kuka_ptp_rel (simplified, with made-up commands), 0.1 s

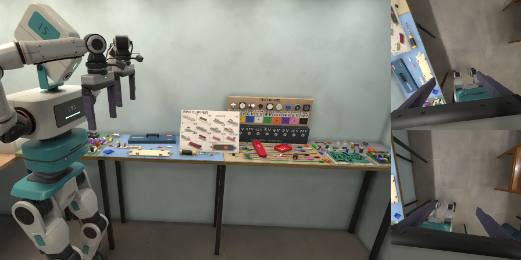R joints 152 29 -124 88 -39 97 -134, 404 -173 425, 0 0 -100, 0 -100 0, 128. L joints 149 28 -110 95 141 -98 61, 353 118 424, 0 0 -100, 0 -100 0, 128. Torso joints 382. Base. Camera 882 -932 712, -17 92 -35, 98 19 2

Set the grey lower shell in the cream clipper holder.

SET_base({forward -20.0, left 0.0, turn_left 0.00})
